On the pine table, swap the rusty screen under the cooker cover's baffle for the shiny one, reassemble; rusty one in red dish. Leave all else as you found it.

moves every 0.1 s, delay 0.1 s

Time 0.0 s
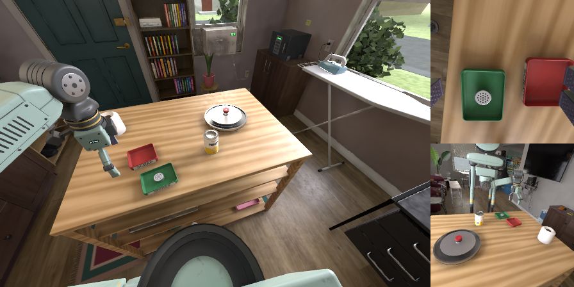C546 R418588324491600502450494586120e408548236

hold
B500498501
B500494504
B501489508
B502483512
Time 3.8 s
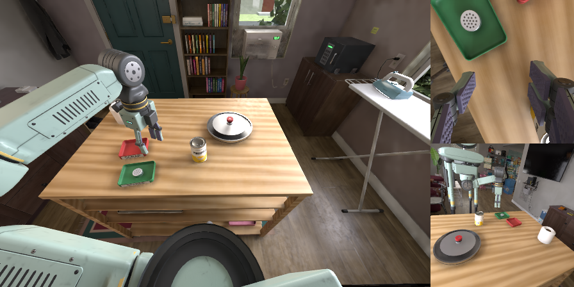C546 R445592341493600501537501593055e412550261

R535502529498537499500
R534502528498537499500
R534502529498538499500e516494537
R534502529499537499500e518492534
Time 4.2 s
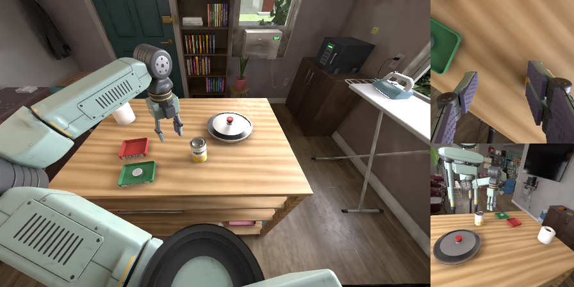C546 R459593354495600501580504560055e416552279

R534501529499537499500
R534501529499538499500
R534501529499537500500
R534502528499536499500
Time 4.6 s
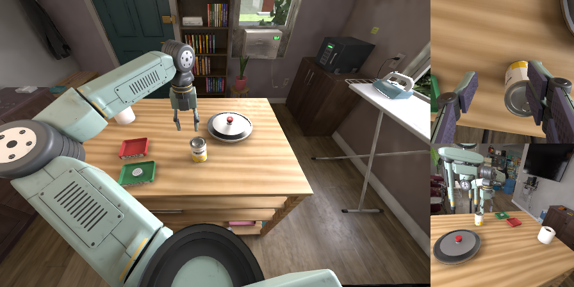C546 R473593366496600500599504509055e424551294

R535502528499537499500
R533502528500537499500
R534502528500538499500e529495528
R534502529500538499500e531494526
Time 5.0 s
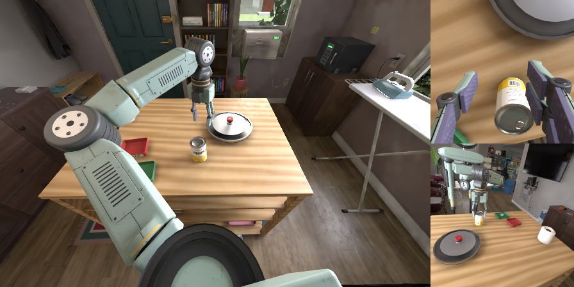C546 R488594378497600500591502458055e434553309

R534501529500538499500
R534503529500538499500
R534503529500537499500
R532503527500535499500
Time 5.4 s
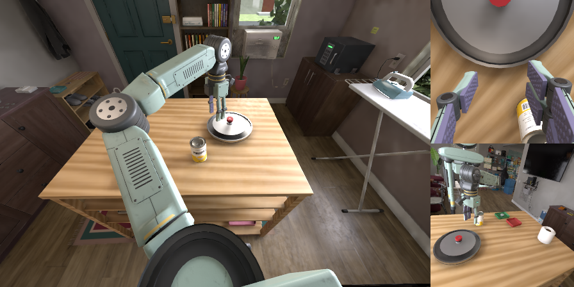C546 R502595390499600500555500416055e448553321

R529502524501532499500
R521502518501524500500
R516501513501517500500
R509501508501510500500
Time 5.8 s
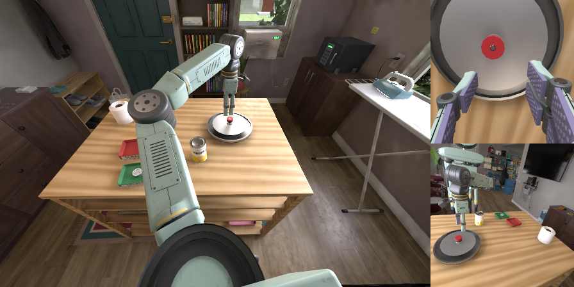C546 R514596400500600499513499401055e462555329

R506501505500506499500
R502500502500503499500
hold
hold
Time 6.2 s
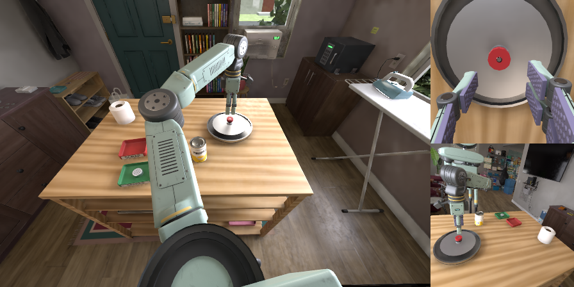C546 R517596402500600499502499400055e466556331

R500504501500511500500
R501508501500522500500
R502512501500530500500
R503513501501535500500
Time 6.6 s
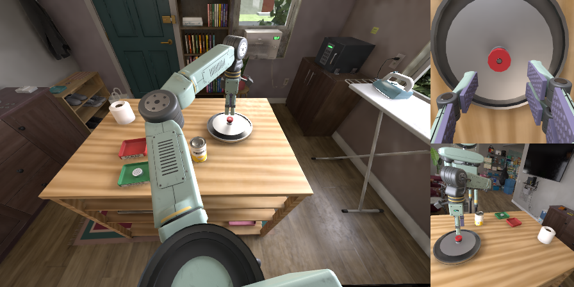C546 R517598403500600500487500401055e466557331

R503514501500538500500
R503514501500538500500
R502514501500538500500
R501514501500537500500
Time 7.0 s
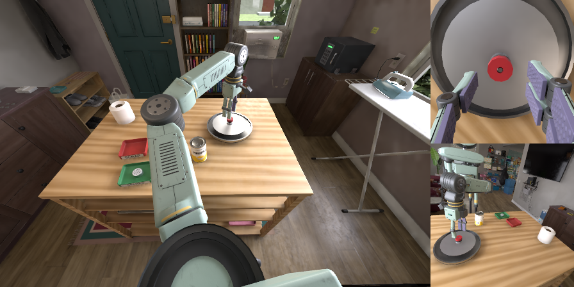C546 R518604403500600500438500421055e466560332

R501514500500537500500
R501513500500535500500
R500511500500527500500
R499507500500519500500
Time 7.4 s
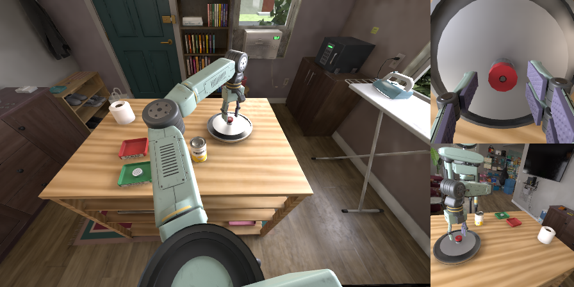C546 R519609403500600500407500463055e465564332

R500503500500520500500
R500501500500526500500
R500500500500537500500
R500500500500545500500
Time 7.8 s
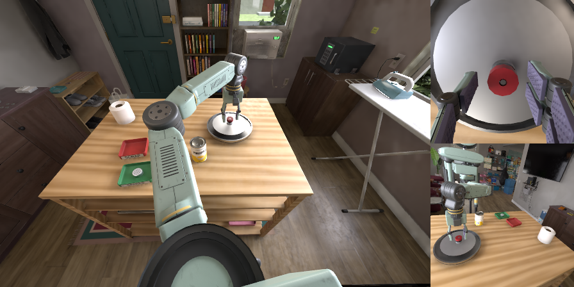C546 R519611403500600500400500495055e465565332

R500500500500542500500
R500500500500532500500
R500500500500517500500
hold
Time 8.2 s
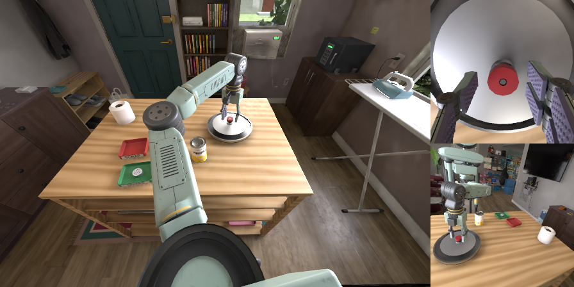C546 R518611403500600500413500549055e465565332

hold
hold
R500500500500500500485
R499501500500501500469
hold
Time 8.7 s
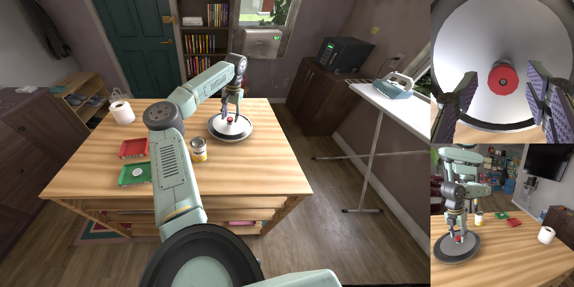C546 R518611403500600500416500554054e465565332

hold
hold
hold
hold
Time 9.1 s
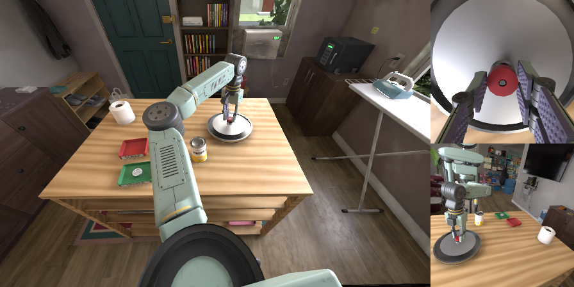C546 R518612403500600500416500555033e465565332

hold
hold
hold
R500502500500499500500
R500504500500496500500
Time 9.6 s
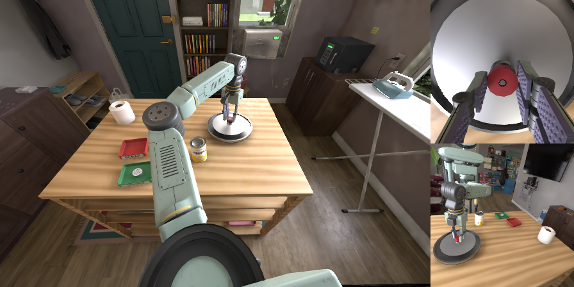C546 R518612403500600500416500554032e465565332

R500504500500489500500
R500504500500484500500
R500504500500488500500
hold
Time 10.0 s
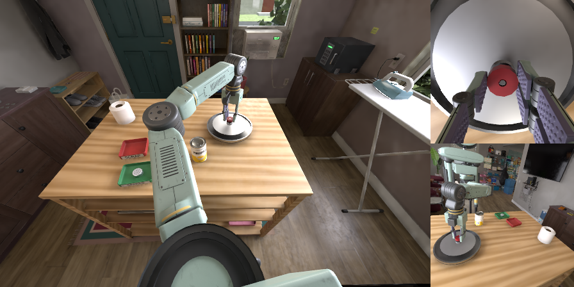C546 R518612403500600500410500544032e465565332

hold
R500504500500488500500
R500504500500474500500
R500504500500459500500
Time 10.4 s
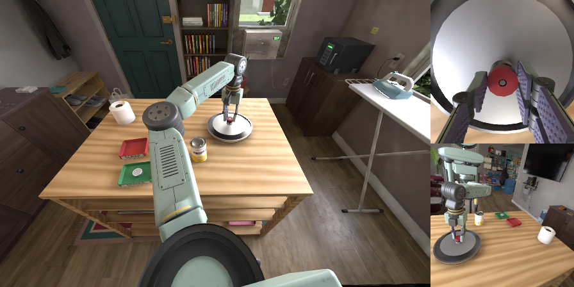C546 R518612403500600500406500535032e465565332

R500503500500449500500
R500502500500443500500
R499501500500443500500e499502500
R499501500500441500500
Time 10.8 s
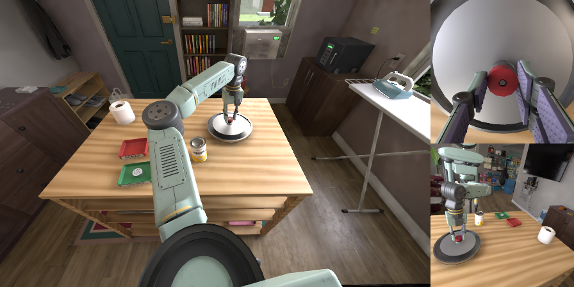C546 R519612403500600500405500469032e465564332

R499500500500441500500
R499500500500441500500
R499500500500442500500
R499500499500442500500
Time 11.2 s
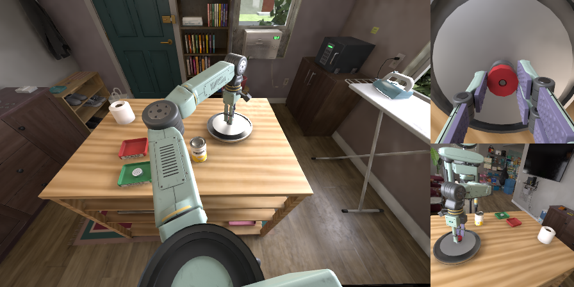C546 R519611403500600500459500409032e465564332

R499500499500442500500
R499500499500442500500
R499500499500443500500
R499500499500443500500
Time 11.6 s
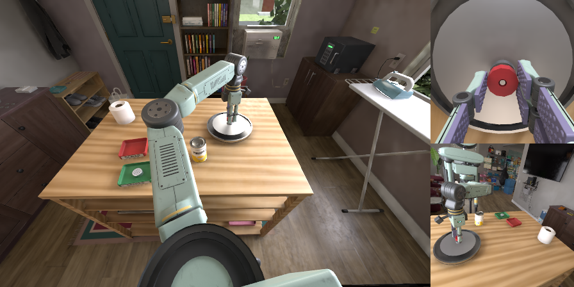C546 R518611403500600500540500408032e465563332

R499500499500442500500
R499500498500442500500
R500500498500442500500
R500500498500443500500
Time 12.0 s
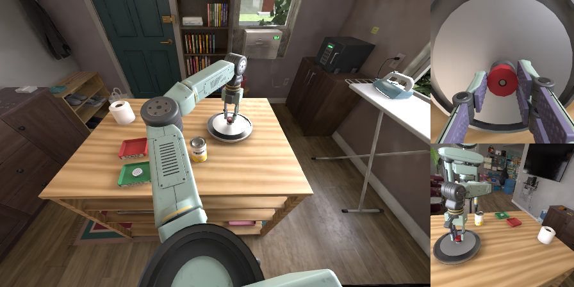C546 R518611404500600500595500468032e465561331

R500500499500442500500e500499500
R500500499500442500500
R501500499500442500500
R501500499500443500500
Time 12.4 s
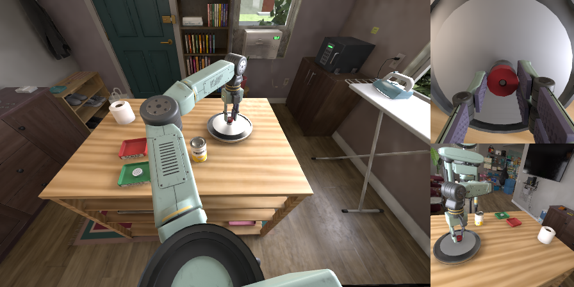C546 R518611403500600500588500548032e465560331

R501500499500442500500
R501500499500442499500
R501500500500443499500
R501500500500442500500
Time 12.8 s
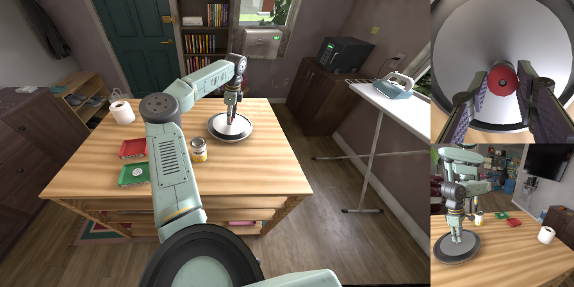C546 R518611403500600500525500597032e465558331

R501500500500444500500
R501500500500454500500
R501500501500467500500
R501500501500482500500
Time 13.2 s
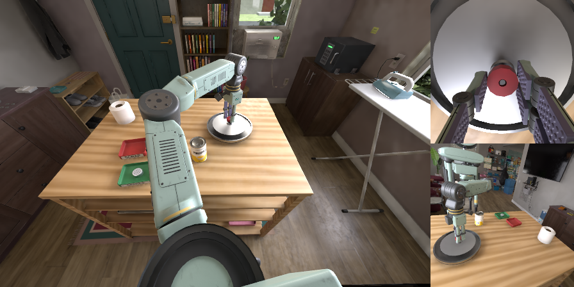C546 R518611403500600500450500587032e465556330

hold
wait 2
R500500500500500500500
hold
hold
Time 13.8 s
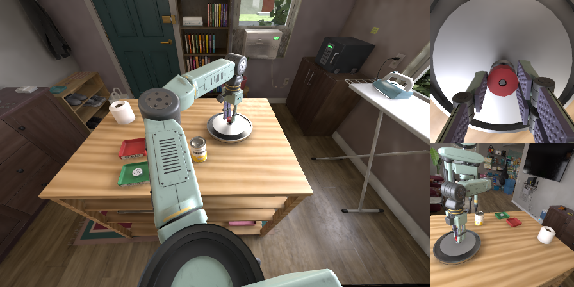C546 R518611403500600500436500577032e465555330

hold
R501500501500502500510
R501500501500505500509
R500500501500516500500
R500500500500529500500
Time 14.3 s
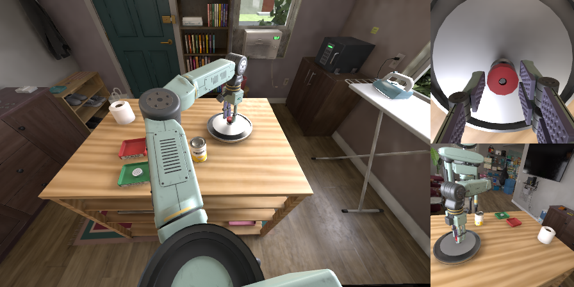C546 R518611403500600500441500581041e466555330

R500500500500543500500
R500500500500552500500
R500500500500556500500
R500500500500558500500
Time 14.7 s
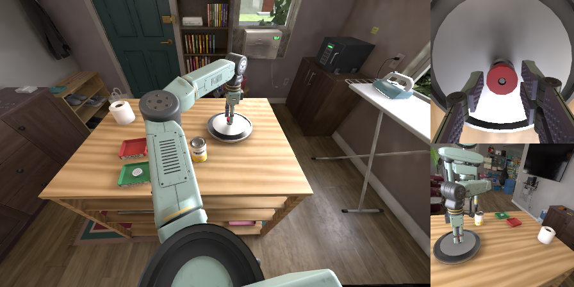C546 R518611403500600500501500600042e465557331

R500500500500558500500
R499500500500557500500
R499501500500558500500
R500501500500558500500
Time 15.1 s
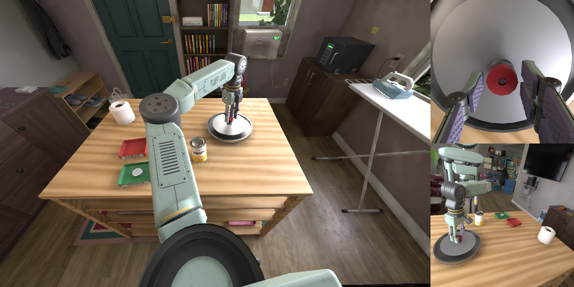C546 R518611403500600500575500566042e465559331

R501500500500558500500
R500499500500558500500
R500500500500558500500
R500500500500559500500
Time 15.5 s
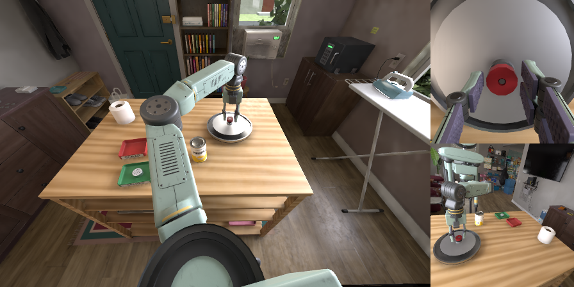C546 R518611403500600500599500489042e465560331

R500500500500557500500
R500500500500557500500
R500501500500558500500
R500500500500558500500
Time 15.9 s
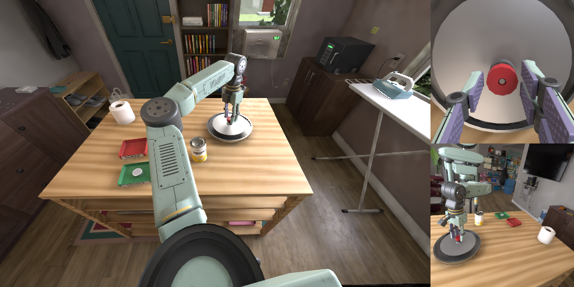C546 R518611403500600500559500419042e465562332

R500500500500558500500
R500500500500558500500
R500500500500557500500
R500500500500558500500
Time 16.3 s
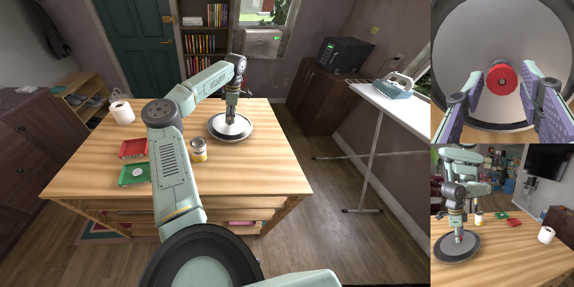C546 R518611403500600500480500402042e465563332

R500500500500559500500
R500500500500557500500
R500500500500557500500
R500500500500559500500
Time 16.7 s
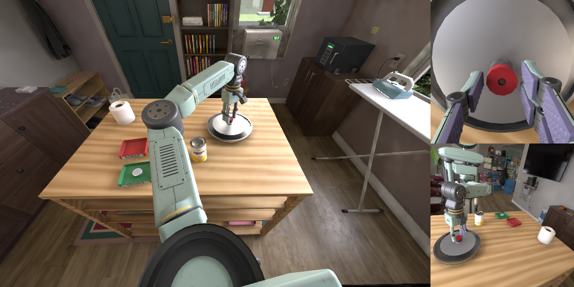C546 R518611403500600500414500449042e465564332

R500500500500558500500
R500500500500557500500
R500500500500548500500
R500500500500538500486
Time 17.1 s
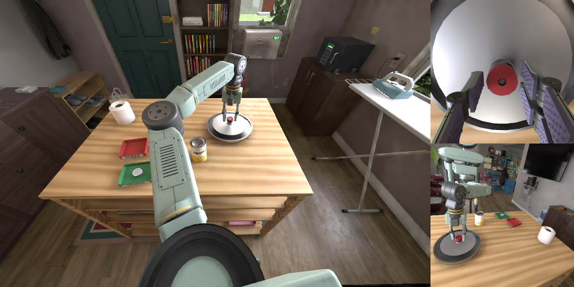C546 R518611403500600500404500528042e465565332

R500500500500523500500
hold
R500500500500488500500
R500500500500469500500e500501500
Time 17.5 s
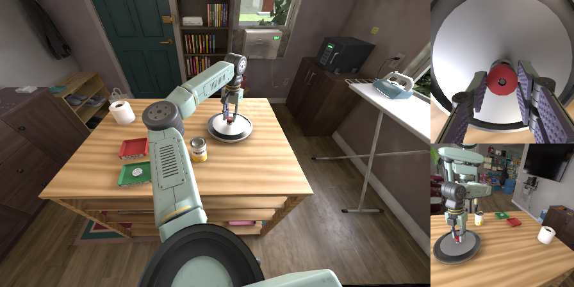C546 R518611403500600500415500552033e465565332

R500500500500454500500
R500500500500446500500
R500500500500442500500
R500500500500442500500
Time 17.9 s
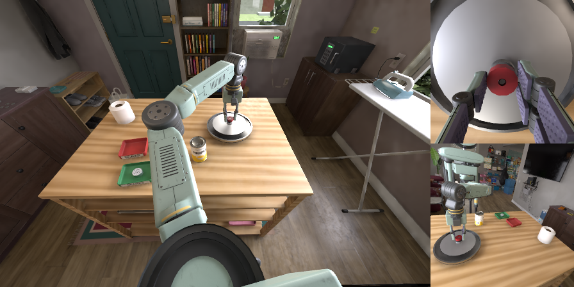C546 R518611403500600500401500487033e465565332

R500500500500443500500
R500500500500442500500e501499501
R500500500500442500500
R500500500500442500500
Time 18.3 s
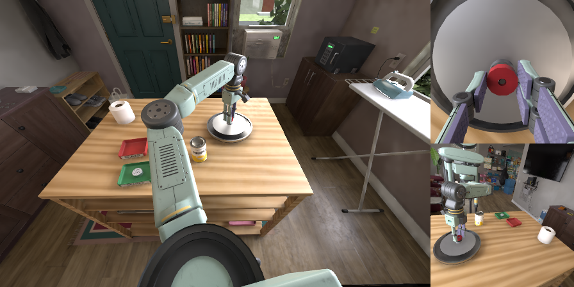C546 R518611403500600500443500418033e464564332

R500500500500442500500
R500500500500442500500
R500500500500443500500
R500500500500442500500
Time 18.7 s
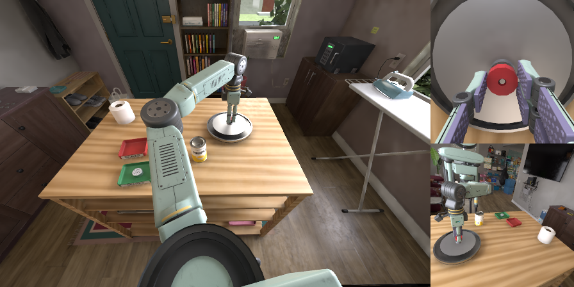C546 R518611403500600500522500403033e464562332

R500500500500442500500
R500500500500443500500e500500500
R500500500500442500500
R500500500500441500500
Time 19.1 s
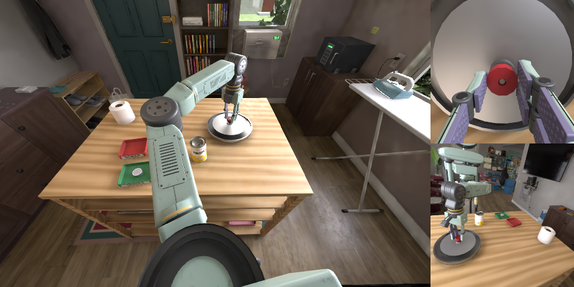C546 R518611403500600500587500451033e465561331

R500500500500443500500
R500500500500442500500
R500500500500442500500
R500500500500441500500
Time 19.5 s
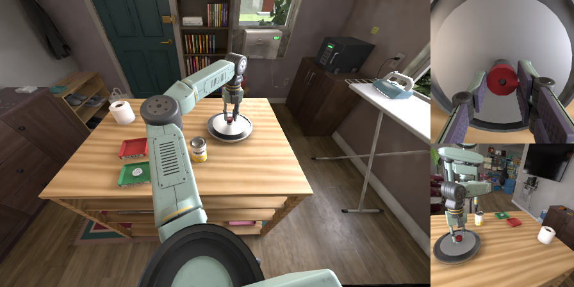C546 R518611403500600500595500531033e465560331

R500500500500441500500
R500500500500442500500
R500500500500442500500
R500500500500443500500
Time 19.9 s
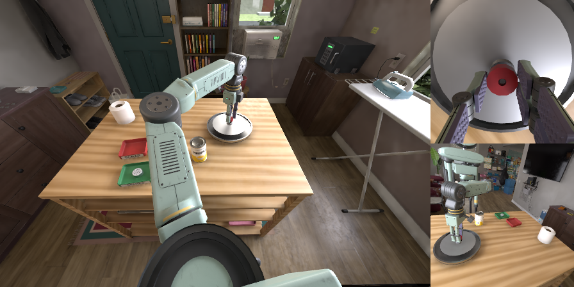C546 R518611403500600500540500592033e465558331

R500500500500443500500
R500500500500443500500
R500500500500450500500
R500500500500459500500e500499500
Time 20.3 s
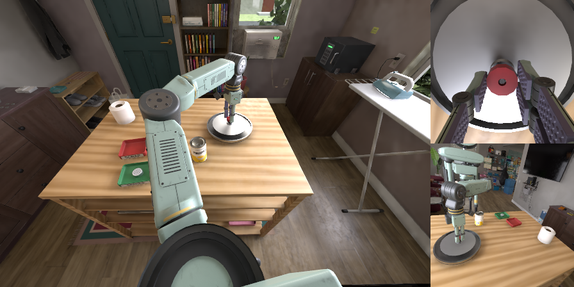C546 R518611403500600500460500592033e465556330

R500500500500476500500
hold
hold
hold
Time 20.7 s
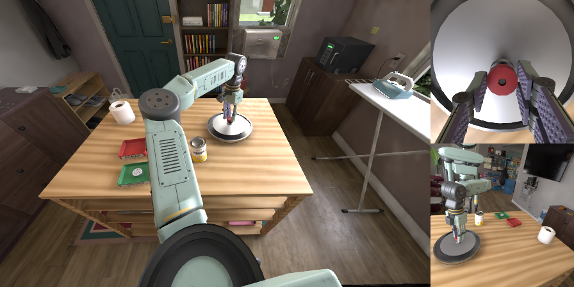C546 R518611403500600500436500576033e465555330

R500500500500502500510
R500500500500505500508
R500500500500516500500
R500500500500529500500
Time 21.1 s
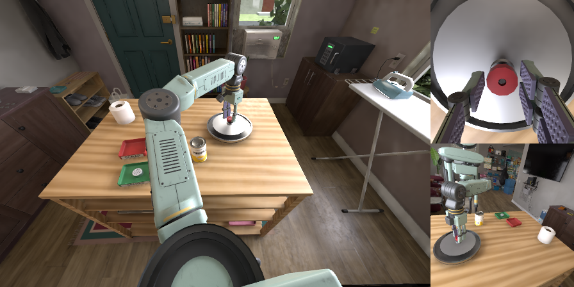C546 R518611403500600500440500580041e465555330

R500500500500543500500
R500500500500553500500
R500500500500558500500
R500500500500558500500
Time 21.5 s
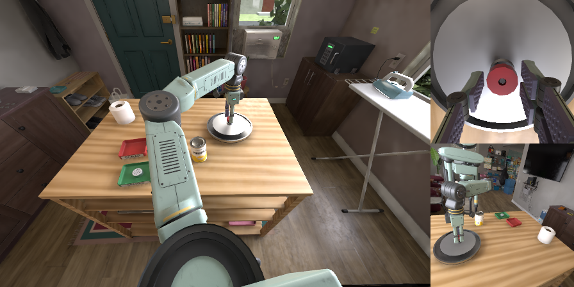C546 R518611403500600500500500600041e465557331

R500500500500557500500
R500500500501558500500
R500501500500557500500
R500500500500559500500
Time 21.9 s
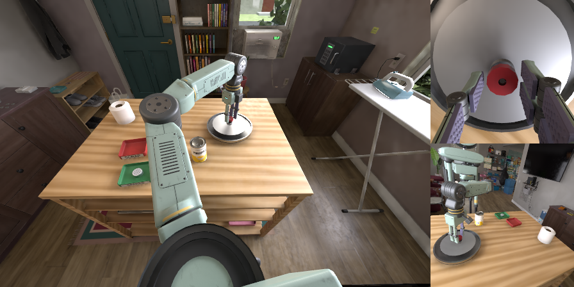C546 R518611403500600500574500568041e465559331

R500500500500559500500
R500500500500558500500
R500500500500557500500
R501500500500557500500
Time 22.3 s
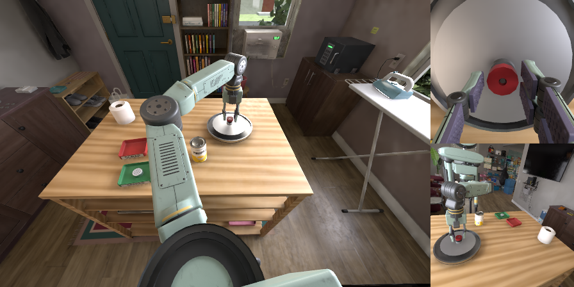C546 R518611403500600500600500490041e465560331

R500500500500558500500
R500500500500558500500
R500500500500558500500
R500500500500558500500
